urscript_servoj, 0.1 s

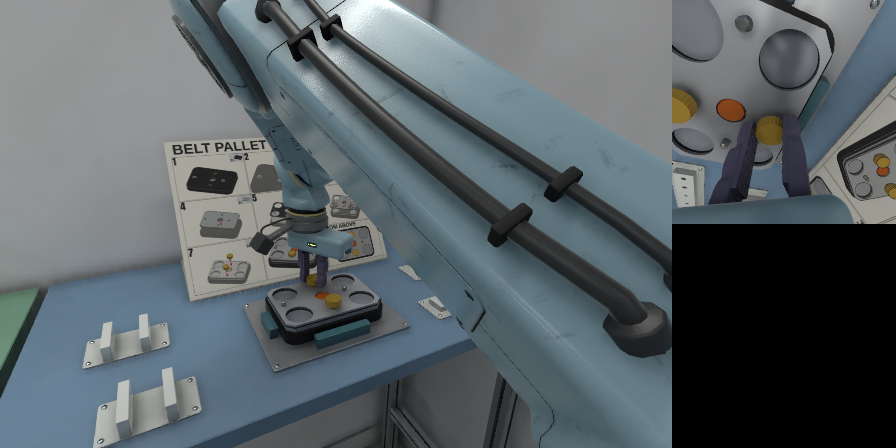R joints -18 56 -41 83 22 68 6, 656 -44 60, -1 2 -100, 85 53 0, 24. Torso joints 539. Base. Camera 135 170 361, 83 -43 -34, -46 -89 1
servoj([-0.3180, 0.9741, -0.7149, 1.4399, 0.3910, 1.1856, 0.1094])
rq_move(172)
set_torso([0.539])
set_base([0.000, 0.000, 0.0000])

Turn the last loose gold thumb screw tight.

servoj([-0.3602, 1.0312, -0.8398, 1.4241, 0.4784, 1.2590, 0.5023])
rq_move(255)
set_base([0.000, 0.000, -0.0004])
